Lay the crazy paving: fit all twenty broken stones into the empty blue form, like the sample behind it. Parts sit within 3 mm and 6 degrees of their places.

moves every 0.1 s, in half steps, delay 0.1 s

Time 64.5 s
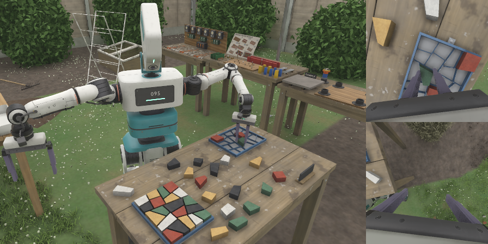C528 R354674463500600500405500469128e413602509 L585714591500600500407500538040e573628663

L500500500
hold
hold
L500500500500502500540
L500500500500502500540
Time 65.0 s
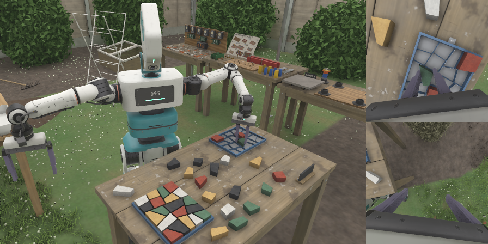C528 R354674463500600500405500469128e413602509 L585714591500600500408500538040e573628663

L500500500500500500540
L500500500498500499540
L500500500498500499529
hold
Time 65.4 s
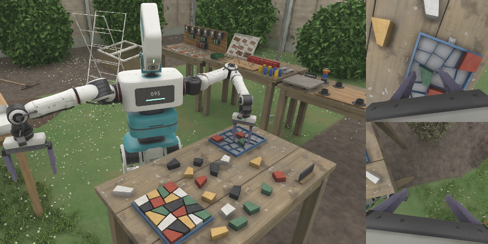C528 R354674463500600500405500469128e413602509 L585714591500600500408500539080e573628663

hold
hold
L496490498
L493470495500504500500
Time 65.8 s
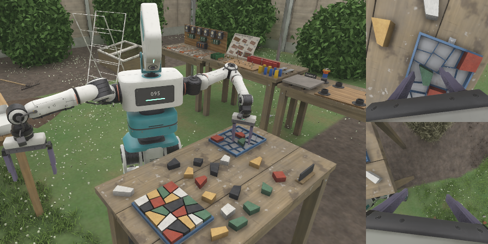C528 R354674463500600500405500469128e413602509 L585714591500600499408500539081e573628663

L475462478500520500500
L444468454500540500500e525518467
L419482435502556501500
L407492429503566499500
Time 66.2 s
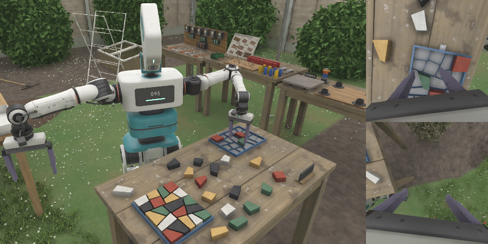C528 R354674463500600500405500469128e413602509 L577707584500600499418500557081e575629661

L398498429500568500500
L395500430499568502500
L393502434499570502500
L390500437500570500500
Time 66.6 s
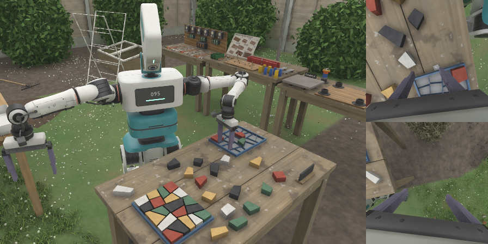C528 R354674463500600500405500469128e413602509 L555706569500600500457500590081e586634640

L388500441500568500500
L387500444499570502500
L385500448499570502500e481524343
L384500452499568502500e461520344
